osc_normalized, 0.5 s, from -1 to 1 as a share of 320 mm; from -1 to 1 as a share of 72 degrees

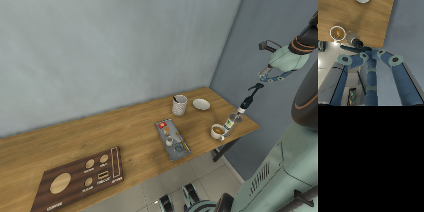R 280 -411 435, 30 -30 -90, -29 -93 21, 0, tips 0 -5 145, 6 3 147, -4 4 146. Base. Head -22 43. Camera 58 179 663, 68 -27 -68, -37 -93 0

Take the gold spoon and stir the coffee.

[0.000, 0.000, 0.000, 0.000, 0.000, 0.000, 1.00, 0.000, -0.073, 0.055, 0.084, 0.043, 0.093, -0.078, 0.051, 0.094, 0.000, 0.000, 0.000, 0.000, 0.000]
